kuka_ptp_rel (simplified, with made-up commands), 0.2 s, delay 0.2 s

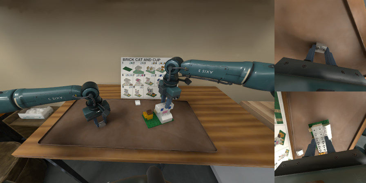R joints 104 22 -103 84 -76 84 -58, 502 -78 106, 0 0 -100, -88 -47 0, 31. L joints 89 61 -97 118 -94 84 -77, 393 253 21, -1 1 -100, -72 69 1, 31. Torso joints 411. Base. Camera 116 14 441, 81 13 -57, 16 -99 0

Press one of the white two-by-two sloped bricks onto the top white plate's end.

R: PTP_REL {A1 -0.01, A2 0.04, A3 0.00, A4 0.05, A5 -0.03, A6 -0.03, A7 0.01}
R: GRIP(45.7)
L: GRIP(0.0)
